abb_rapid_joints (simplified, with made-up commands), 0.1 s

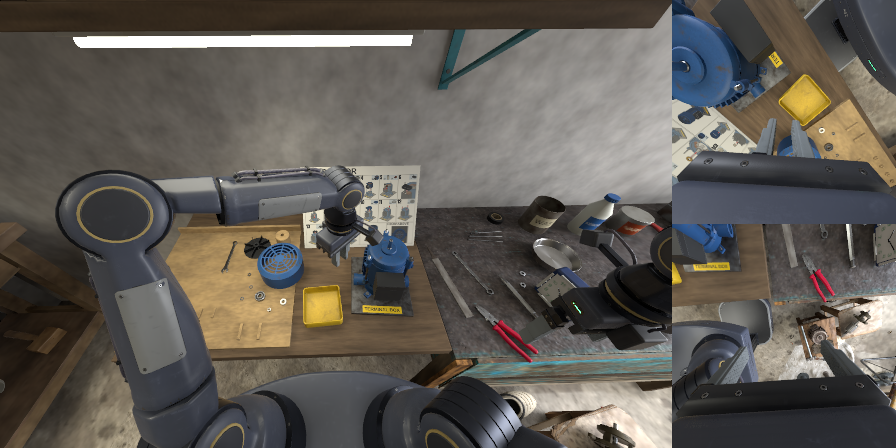R joints -28 -40 -24 115 -36 104 1, 173 -380 1172, 0 0 -100, 0 -100 0, 104. L joints -15 38 35 92 -35 75 -74, 403 -24 1078, -1 0 -100, -70 72 1, 21. Torso joints 561. Base. Camera 52 -4 1576, 69 -2 -73, -3 -100 0
T_ROB_R: MoveAbsJ [-28.2,-40.0,-23.6,114.6,-36.1,103.7,1.4], v10, fine, tool0;
T_ROB_R: g_MoveTo 104.0;
T_ROB_L: MoveAbsJ [-15.1,37.7,34.6,92.1,-35.1,75.3,-74.2], v10, fine, tool0;
T_ROB_L: g_MoveTo 21.2;
Set_torso [561.4];
Set_base [0.0,0.0,0.0];

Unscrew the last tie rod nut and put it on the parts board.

T_ROB_R: MoveAbsJ [-28.2,-40.0,-23.7,114.6,-36.1,103.8,1.4], v10, fine, tool0;
T_ROB_L: MoveAbsJ [-20.0,44.0,39.0,82.3,-37.7,82.6,-90.9], v400, fine, tool0;
Set_base [-0.1,-0.1,0.0];
